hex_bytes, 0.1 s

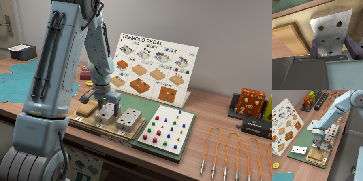R -106 520 791, 1 100 0, 92 -1 -40, 59. Base. Camera 1441, 3 47 88, 100 -6 0

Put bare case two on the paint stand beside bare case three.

80080080080080080008E800800800
